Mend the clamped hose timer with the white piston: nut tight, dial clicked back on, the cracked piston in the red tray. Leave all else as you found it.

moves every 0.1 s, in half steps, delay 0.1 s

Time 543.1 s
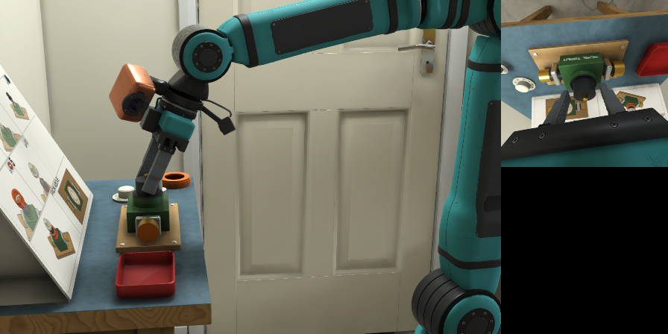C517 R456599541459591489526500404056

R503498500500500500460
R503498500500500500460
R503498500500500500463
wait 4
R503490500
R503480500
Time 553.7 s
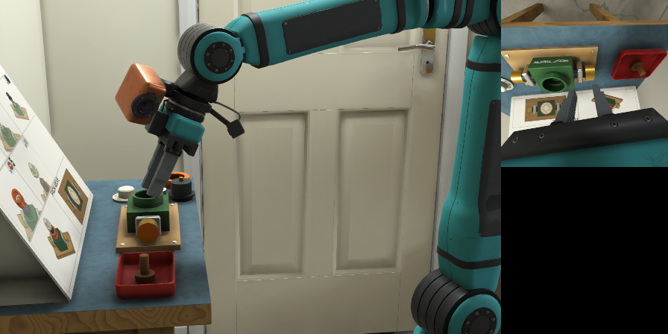C517 R460597529459590486530499405030

R500502644502526499500
R499506642502526499500
R499508642502526499500
R499510642503524500500
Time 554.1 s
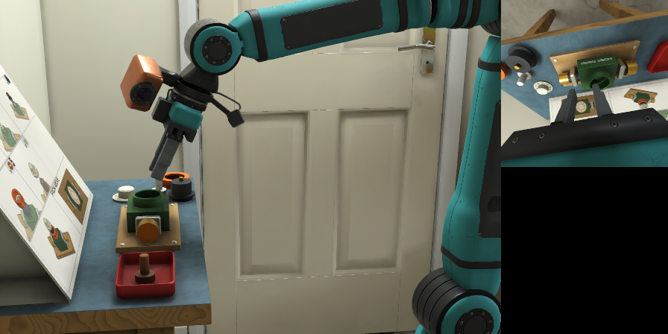C517 R460597552458590492517499401030

R499514640503524500500
R498514628503524500500
R498514612500520500500
R496514584500516500500
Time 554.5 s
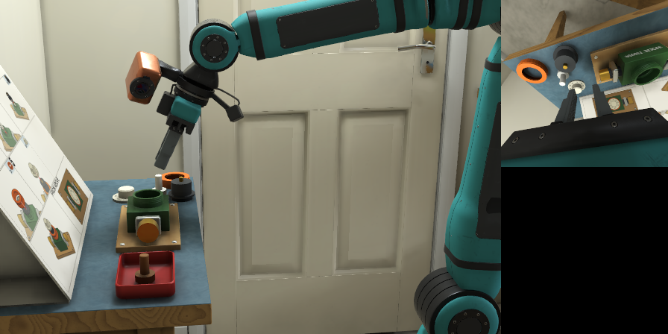C517 R459599574457590498504499400030

R497512558
R497508532503506500500
hold
hold
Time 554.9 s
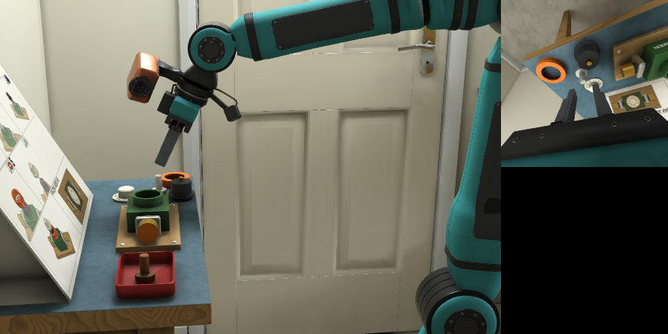C517 R458601584457590500498499400030

hold
hold
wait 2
R499514498
R496530498
